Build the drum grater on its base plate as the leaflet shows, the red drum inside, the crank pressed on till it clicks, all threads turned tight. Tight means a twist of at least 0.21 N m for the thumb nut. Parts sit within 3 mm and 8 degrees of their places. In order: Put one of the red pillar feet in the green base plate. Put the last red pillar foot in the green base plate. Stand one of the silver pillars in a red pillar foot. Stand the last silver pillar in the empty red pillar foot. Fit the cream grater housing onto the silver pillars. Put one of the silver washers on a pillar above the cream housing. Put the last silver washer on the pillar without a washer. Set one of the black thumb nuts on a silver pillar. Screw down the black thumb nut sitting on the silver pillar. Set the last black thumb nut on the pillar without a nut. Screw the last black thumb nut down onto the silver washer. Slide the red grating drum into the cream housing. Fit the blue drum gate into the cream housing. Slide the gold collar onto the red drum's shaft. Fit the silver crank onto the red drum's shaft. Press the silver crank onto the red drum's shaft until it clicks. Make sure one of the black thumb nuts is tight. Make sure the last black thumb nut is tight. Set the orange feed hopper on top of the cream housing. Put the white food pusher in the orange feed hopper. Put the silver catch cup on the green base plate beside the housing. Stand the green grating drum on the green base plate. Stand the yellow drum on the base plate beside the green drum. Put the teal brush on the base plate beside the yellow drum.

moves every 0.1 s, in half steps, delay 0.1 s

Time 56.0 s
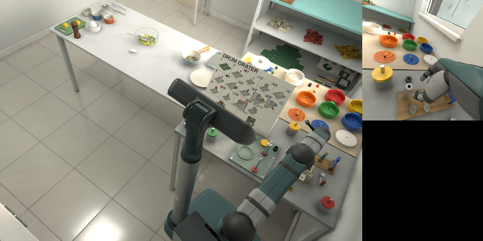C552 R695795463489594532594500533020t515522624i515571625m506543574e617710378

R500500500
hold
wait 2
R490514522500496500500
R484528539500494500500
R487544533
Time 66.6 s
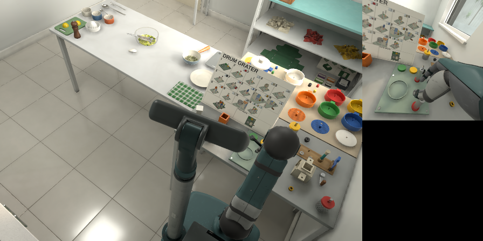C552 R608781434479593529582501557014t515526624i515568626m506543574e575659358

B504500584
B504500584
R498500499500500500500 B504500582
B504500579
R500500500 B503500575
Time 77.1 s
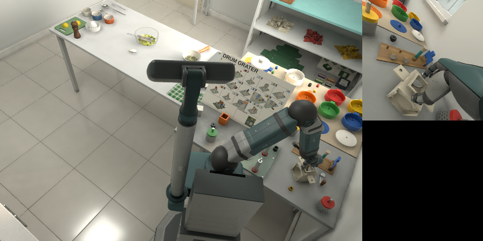C552 R682805423502600496596499529031t515516624i515578625m506546563e612676403

R494504506468454485500
R494506506469454481500
R492506508469454477500t500511499i502489499
R492506506471456473500
R492506504471458471500
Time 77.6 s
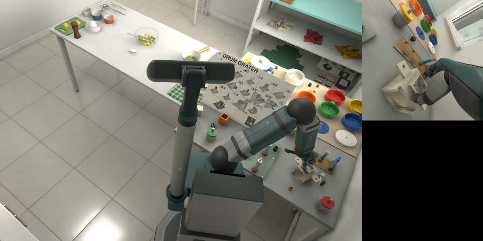C552 R682805423524593473576499565031t514516624i515578625m506546563e611676405

R492508504471462467500
R492508504473466467500
R492508502479474471500
R494506502487482478500t500508499i501492499
R496504502492490488500t500503500i501497500
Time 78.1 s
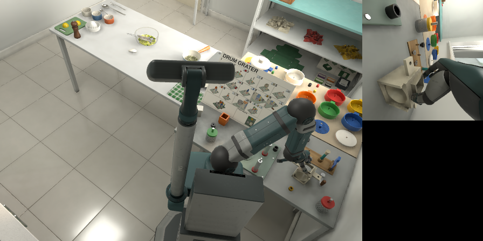C552 R681805423556575465552500585031t515516624i515579626m506546563e613679407

Rt500499500i500501500
Rt500497500i500503500
Rt500495500i500505500
Rt500492500i500507500m500499505
Rm500498507
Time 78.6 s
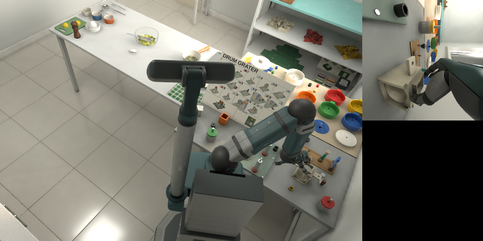C552 R681805423562571465549500587035t514513624i515581626m506546563e614680408

Rt501496500i501505500m500498507
Rt501500500i501500500m500499506
Ri500498500m500500505
Ri499500500
Rt500506500i500496500m500500501
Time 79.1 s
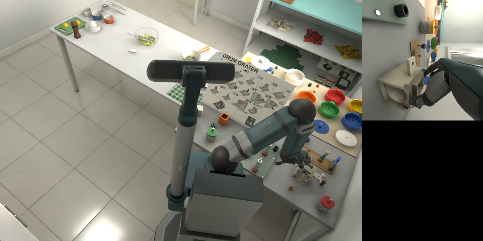C552 R681805424562571465549500587042t515508624i515587626m506543572e614680408

Rt500510500i500492500m500500497
R500498500t500499500i501501500m500500501
R500484500502502500500t500503500i500498500m500500501
R500470500506506502500t500506500i500495500m500500498
R498468498518514507500t500498500i500500499m500500501
R496478496528522509500i500502500
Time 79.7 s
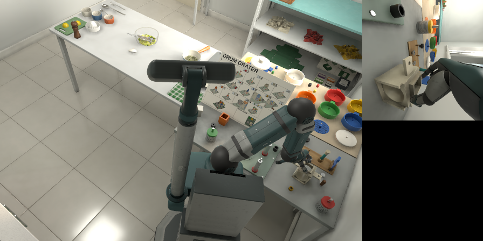C552 R681802424561572466550499587036t515512625i515583626m506543573e612678407

R496486494536530513500
R498490494540534515500
R496492494542534513500
R496494494542536513500
R496494492542536513500
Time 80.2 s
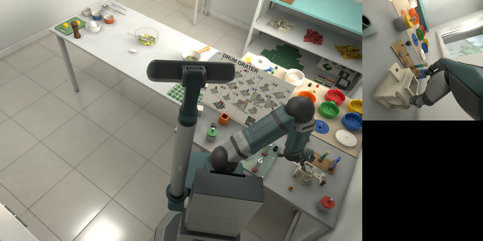C552 R679799423545587477571481567040t515509625i515585626m506543574e609674404

R496496492542536513500
R494498492542536513500
R494498492542536513500
R494498492542536511500
R494498490542536511500
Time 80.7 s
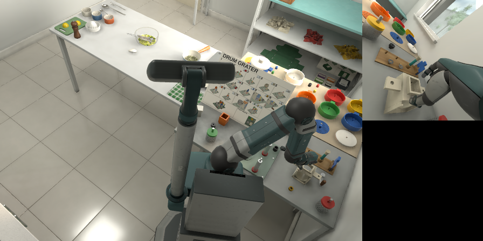C552 R678798422529596500591472531040t515509625i515585626m506543574e608673402

R494498490542536511500
R494498492542536511500
R492500492542536511500
R492502490542536511500
R492500490542536509500
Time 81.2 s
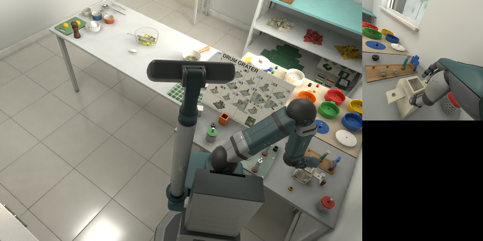C552 R676798421524593528597478490040t515509625i515585626m506543574e608673400

R492500492542536509500
R492500492538532509500
R494500494532528509500
R496500496522520505500
R498500498514512502500
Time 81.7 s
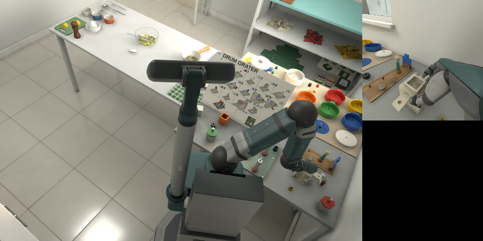C552 R674797420529581551590495456040t515509625i515585626m506543574e609673399

R498500498
R498500498502502502500
R500500498502502500500
R500500500
R500500500500500500500
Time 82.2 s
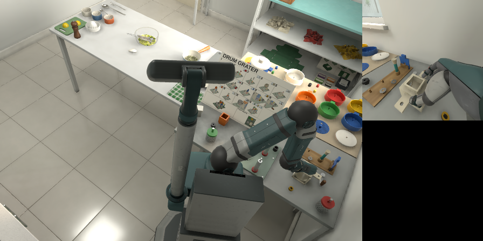C552 R674797419531578555587500451040t515509625i515585626m506543574e609673399

hold
hold
R516506504
R534514509
R542518511
R540518511
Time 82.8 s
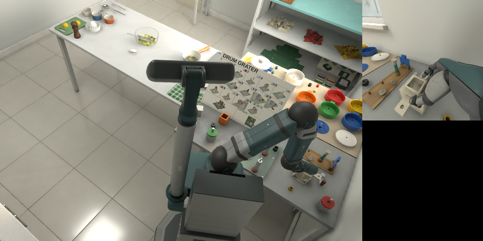C552 R677799420531578555587500451040t515509625i515585626m506543574e611675399

R524522507
R508526502t500504500i500496500
R500522498
R500514498t500501500i500499500
Rt500505500i500496500m500500498
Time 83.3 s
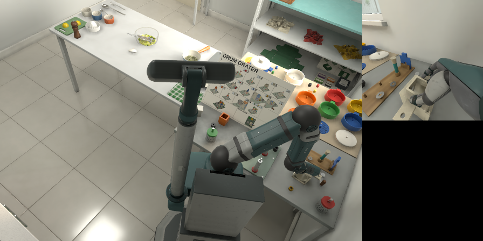C552 R682805422531578555587500451037t515511625i515582626m506543574e616681400

R500502500500500500500t499501500i500498500m500500499
Rt499505500i500494500m500500499
Rt500509499i501491499m500500497
Rt500510499i501491499
Rt500512499i501489499m500500497
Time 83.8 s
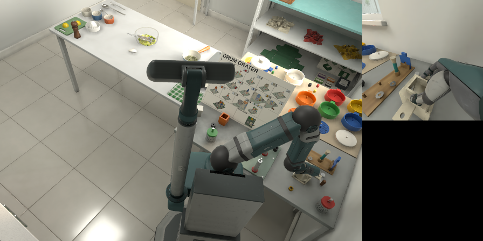C552 R682805422531578555587500451032t516513625i515578626m506543573e617681400

Rm500500497
Rm500500497
Ri500489498m500500497
hold
R500504500m500500497
hold
R500504502490494504500
R502502502480484509500i501490499m500501498
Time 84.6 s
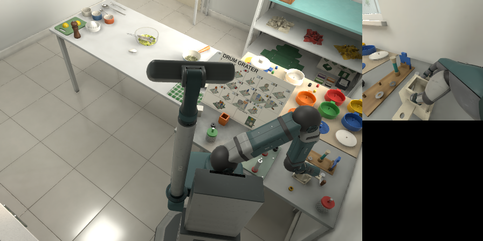C552 R682805422531578555587500451031t516514625i515577625m506543565e617681400

R504502504470474515500
R506500506461466517500t497512498m500501498
R506500508458458515500
R506502510458454511500
R502502512460452509500
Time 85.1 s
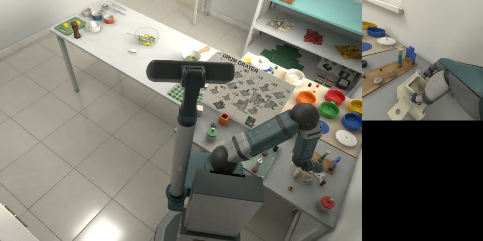C552 R683805421511592536596499473032t518514625i515577625m506545563e613677400

R500502514462452505500
R500502514464450501500t494511499
R500502512464448497500
R498504512464448495500
R498504512468452493500
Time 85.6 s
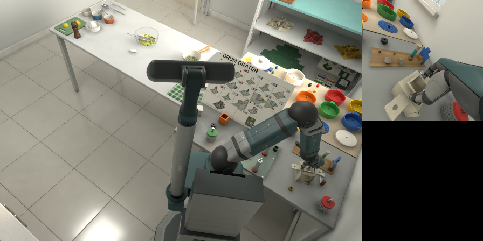C552 R683805422500600505599499515032t518514624i514578625m506545563e612676402

R496504510474460491500
R496504506482472493500
R498504504490484496500
hold
hold
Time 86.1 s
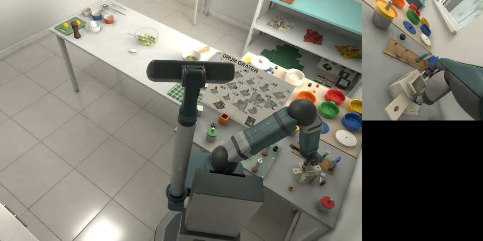C552 R683805423507599486590500543032t515514625i515578625m506545563e612676403

Rt498514498i502486498
R500500502t501522496i503479496m500500501
R500480502t502525495i503476495
R500452502t503526494i503475494
R500416500t503526495m500500499
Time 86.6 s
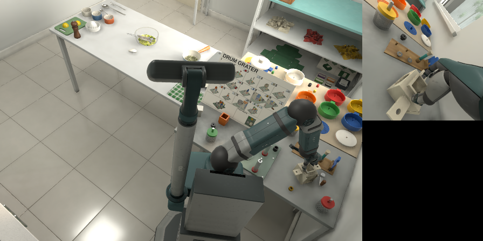C552 R683804423507599486590500544031t513515624i516577625m506545563e611675403

R498390498
R500378500
R500378500
R500380500
R500388500
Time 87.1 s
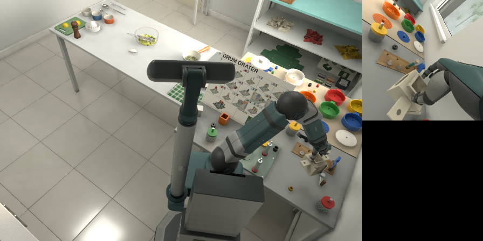C552 R683778423507599486590500544030t513515624i516577625m506545562e594662399

R500410500t504526494
R500436500
R500468498
hold
R500498500
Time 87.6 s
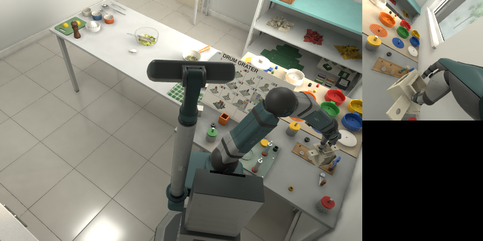C552 R683758423507599486590500544030t514515624i516577625m506545562e583657396

hold
Rt504525495 B500500501
B498500506
B493500515
B488500527
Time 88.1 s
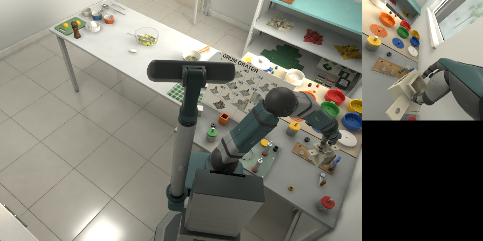C552 R682758424507599486590500545030t516515624i516577625m506545562e583657396

B483499539
B479499550
R498498502 B475499559
B471498567
B468498575
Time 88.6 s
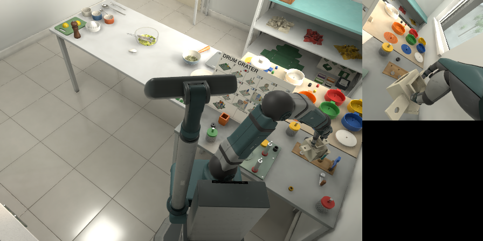C552 R674758432509599487583500556031t516515624i516577625m506545562e579657391

B466497580
R500496500500498500500 B464497584
B463496587
B463496586
R498498499500500500500 B463496584
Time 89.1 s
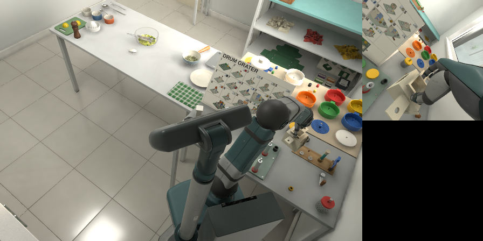C552 R653758446513599490563500578030t516515624i516577625m506545562e573657381

B463497580
B465497576
B468497571
B471497564
R501498501 B475498555
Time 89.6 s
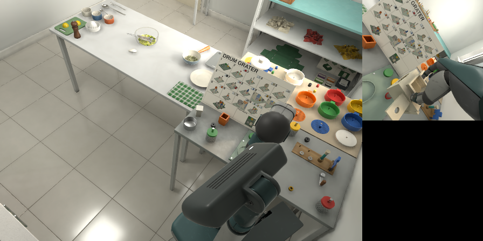C552 R628758454515599494538500592030t516515624i516577625m506545562e570657368

B479498545
B483498536
B487499527
R500496500 B493499516
R502496499
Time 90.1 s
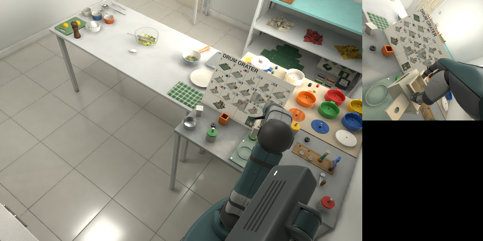C552 R614758455516599496523500597031t516515624i516577625m506545562e571657361

hold
hold
hold
hold
R500498500
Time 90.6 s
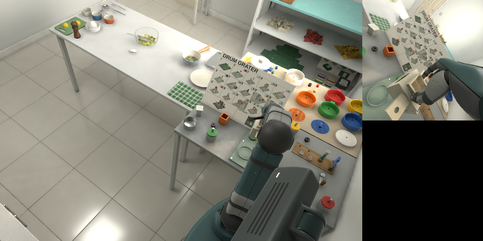C552 R613758455516599496522500598031t516515624i516577625m506545562e571657361

hold
hold
hold
R510510487501506502500 B500500500
R522526473501512504500
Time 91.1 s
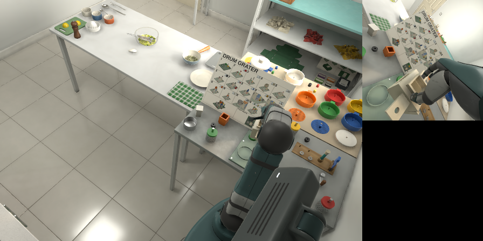C552 R613758455516599496522500598031t516515624i516577625m506545562e571657361

R542538453502520506500
R555544440502526506500
R553554444502524506500
R541566455501518504500
R525568473500512503500
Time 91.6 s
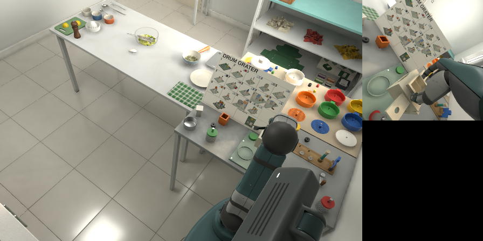C552 R622768444510599496539500592031t516515624i516577625m506545562e575658361

R513562485
R507542492
R504524495
R502510499
R500504500
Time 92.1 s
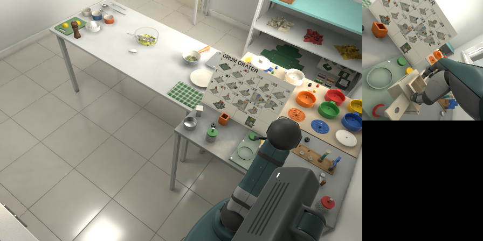C552 R626782440509599495544500590031t516515624i516577625m506545562e581662368

hold
hold
hold
hold
hold
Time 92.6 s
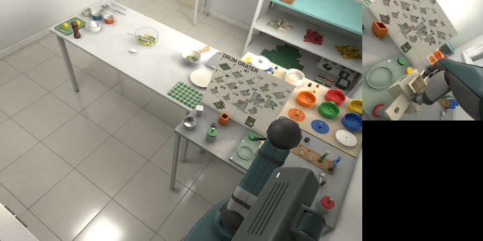C552 R626783440509599495544500590031t516515624i516577625m506545562e581662368

R497502500500496497500
R496506501501494494500
R497506500
R500504500499498498500
R500502500
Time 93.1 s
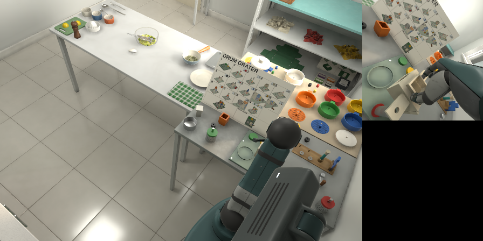C552 R626785440511599496541499591031t516515624i516577625m506545562e581663369

R500502500
R499502498
R499504498
hold
hold
